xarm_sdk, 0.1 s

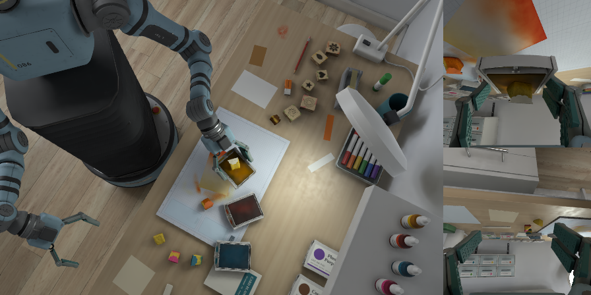R 550 -58 99, 47 61 -64, -79 61 0, 112. L 451 424 82, 65 28 -71, -39 92 0, 88. Camera 664 313 1087, -27 8 -96, 29 96 0
right.set_servo_cartesian([549.7, -58.3, 99.3, -179.6, 50.3, -127.2])
right.set_gripper_position(793)
left.set_servo_cartesian([451.4, 423.7, 81.7, -179.7, 45.2, -156.7])
left.set_gripper_position(621)

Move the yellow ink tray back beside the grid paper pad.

right.set_servo_cartesian([549.7, -58.5, 99.3, -179.6, 50.3, -127.2])
right.set_gripper_position(789)
left.set_servo_cartesian([438.9, 450.6, 82.8, -180.5, 44.9, -152.5])
left.set_gripper_position(544)
